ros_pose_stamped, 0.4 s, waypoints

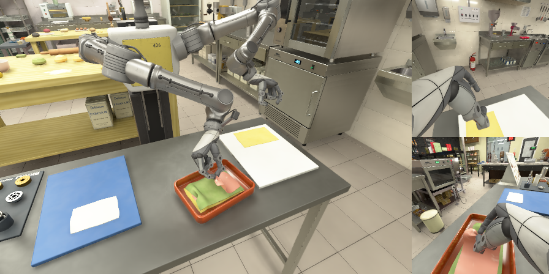R 757 48 69, 58 12 -81, 20 -98 -1, 0, tips 18 43 123, 19 59 125, 7 48 71, -11 46 63. L 552 413 157, 59 -4 -81, -6 -100 0, 24, tips 15 -23 122, 17 -79 123, 7 -47 81, -11 -43 71. Base. Camera 1183 -170 550, -76 33 -57, 40 91 -1
right_pose: {position: {x: 0.7568, y: 0.0481, z: 0.0691}, orientation: {x: -0.946, y: -0.092, z: -0.308, w: 0.035}}
right_gripper: {position: 0.0000}
right_thumb: {thumb_x: 0.0183, thumb_y: 0.0429, thumb_z: 0.1227}
right_index: {index_x: 0.0190, index_y: 0.0595, index_z: 0.1246}
right_middle: {middle_x: 0.0071, middle_y: 0.0481, middle_z: 0.0705}
right_ring: {ring_x: -0.0108, ring_y: 0.0458, ring_z: 0.0628}
left_pose: {position: {x: 0.5517, y: 0.4128, z: 0.1568}, orientation: {x: 0.950, y: -0.030, z: 0.311, w: 0.012}}
left_gripper: {position: 0.0237}
left_thumb: {thumb_x: 0.0151, thumb_y: -0.0229, thumb_z: 0.1222}
left_index: {index_x: 0.0168, index_y: -0.0790, index_z: 0.1232}
left_middle: {middle_x: 0.0067, middle_y: -0.0466, middle_z: 0.0806}
left_ring: {ring_x: -0.0111, ring_y: -0.0434, ring_z: 0.0711}
base: {forward: 0.0000, left: 0.0000, turn_left: 0.000}

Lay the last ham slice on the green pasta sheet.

right_pose: {position: {x: 0.7607, y: 0.0220, z: 0.0471}, orientation: {x: -0.947, y: -0.092, z: -0.307, w: 0.035}}
right_thumb: {thumb_x: 0.0184, thumb_y: 0.0482, thumb_z: 0.1207}
right_index: {index_x: 0.0200, index_y: 0.0534, index_z: 0.1216}
right_middle: {middle_x: 0.0071, middle_y: 0.0482, middle_z: 0.0708}
right_ring: {ring_x: -0.0108, ring_y: 0.0449, ring_z: 0.0630}
left_pose: {position: {x: 0.5518, y: 0.4127, z: 0.1568}, orientation: {x: 0.950, y: -0.030, z: 0.311, w: 0.012}}
left_thumb: {thumb_x: 0.0150, thumb_y: -0.0222, thumb_z: 0.1217}
left_index: {index_x: 0.0163, index_y: -0.0795, index_z: 0.1231}
left_middle: {middle_x: 0.0067, middle_y: -0.0466, middle_z: 0.0807}
left_ring: {ring_x: -0.0111, ring_y: -0.0430, ring_z: 0.0707}
base: {forward: -0.0001, left: -0.0001, turn_left: 0.000}
